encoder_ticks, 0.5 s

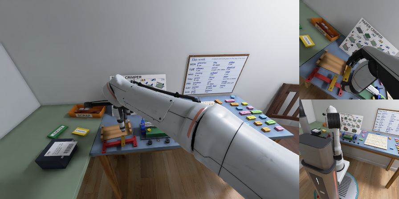R joints -34 -14 113 -38 59 25, 491 240 144, -1 1 -100, 100 7 -1, 67, tips 21 21 177, 34 109 178, 9 109 178, -14 60 80, -31 60 72. Torso joints 290. Base. Camera 29 147 577, 84 -9 -54, -11 -99 0
1656,1894,3331,1610,2720,2330,67,21,21,177,34,109,178,9,109,178,-14,60,80,-31,60,72,290,0,0,2048

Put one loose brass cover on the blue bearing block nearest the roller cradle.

1821,1896,3337,1696,2661,2205,52,22,33,175,33,102,178,9,103,177,-15,62,79,-31,60,72,290,0,0,2048
